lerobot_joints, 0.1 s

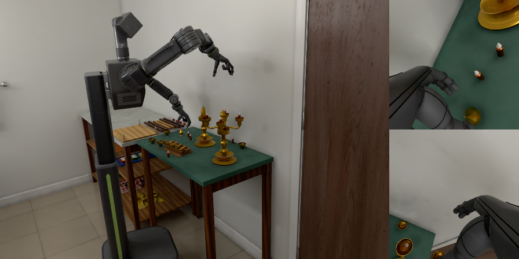R joints 127 32 -113 100 -94 68 -111, 561 -92 483, 0 0 -100, 100 0 0, 81, tips 13 -11 103, 20 89 104, 5 90 105, -8 34 56, -18 33 50. L joints 70 70 -112 85 84 -27 3, 450 422 75, -25 6 -97, -93 27 26, 54, tips 13 -6 105, 20 -72 105, 6 -72 105, -8 -34 56, -18 -33 50. Torso joints 860. Base. Camera -88 -1663 695, 27 92 -29, 95 -30 -6
{"right_j1.pos": 127.0, "right_j2.pos": 31.6, "right_j3.pos": -112.5, "right_j4.pos": 100.3, "right_j5.pos": -94.2, "right_j6.pos": 67.9, "right_j7.pos": -110.5, "right_grip.pos": 100, "right_thumb_x.pos": 12.6, "right_thumb_y.pos": -10.6, "right_thumb_z.pos": 103.2, "right_index_x.pos": 19.9, "right_index_y.pos": 88.9, "right_index_z.pos": 104.3, "right_middle_x.pos": 5.2, "right_middle_y.pos": 89.6, "right_middle_z.pos": 105.3, "right_ring_x.pos": -8.3, "right_ring_y.pos": 34.0, "right_ring_z.pos": 55.9, "right_little_x.pos": -18.3, "right_little_y.pos": 33.1, "right_little_z.pos": 50.1, "left_j1.pos": 70.3, "left_j2.pos": 70.1, "left_j3.pos": -112.3, "left_j4.pos": 85.4, "left_j5.pos": 84.2, "left_j6.pos": -26.6, "left_j7.pos": 3.2, "left_grip.pos": 67, "left_thumb_x.pos": 13.1, "left_thumb_y.pos": -5.8, "left_thumb_z.pos": 104.6, "left_index_x.pos": 20.2, "left_index_y.pos": -71.8, "left_index_z.pos": 105.4, "left_middle_x.pos": 5.6, "left_middle_y.pos": -72.3, "left_middle_z.pos": 105.1, "left_ring_x.pos": -8.5, "left_ring_y.pos": -33.6, "left_ring_z.pos": 55.5, "left_little_x.pos": -17.9, "left_little_y.pos": -33.0, "left_little_z.pos": 50.1, "t1.pos": 859.7, "forward.pos": 0.0, "left.pos": 0.0, "turn_left.pos": 0.0}

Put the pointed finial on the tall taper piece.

{"right_j1.pos": 127.0, "right_j2.pos": 31.7, "right_j3.pos": -112.5, "right_j4.pos": 100.4, "right_j5.pos": -94.3, "right_j6.pos": 67.9, "right_j7.pos": -110.5, "right_grip.pos": 100, "right_thumb_x.pos": 12.5, "right_thumb_y.pos": -10.3, "right_thumb_z.pos": 103.3, "right_index_x.pos": 19.9, "right_index_y.pos": 89.0, "right_index_z.pos": 104.3, "right_middle_x.pos": 4.8, "right_middle_y.pos": 89.6, "right_middle_z.pos": 105.3, "right_ring_x.pos": -8.0, "right_ring_y.pos": 34.0, "right_ring_z.pos": 55.7, "right_little_x.pos": -18.2, "right_little_y.pos": 33.2, "right_little_z.pos": 50.1, "left_j1.pos": 69.0, "left_j2.pos": 69.5, "left_j3.pos": -112.5, "left_j4.pos": 83.2, "left_j5.pos": 85.3, "left_j6.pos": -25.3, "left_j7.pos": 2.4, "left_grip.pos": 67, "left_thumb_x.pos": 13.1, "left_thumb_y.pos": -5.7, "left_thumb_z.pos": 104.6, "left_index_x.pos": 20.1, "left_index_y.pos": -72.0, "left_index_z.pos": 105.4, "left_middle_x.pos": 5.5, "left_middle_y.pos": -72.5, "left_middle_z.pos": 105.2, "left_ring_x.pos": -8.8, "left_ring_y.pos": -33.7, "left_ring_z.pos": 55.1, "left_little_x.pos": -17.3, "left_little_y.pos": -33.1, "left_little_z.pos": 49.9, "t1.pos": 859.9, "forward.pos": -0.1, "left.pos": 0.0, "turn_left.pos": 0.0}
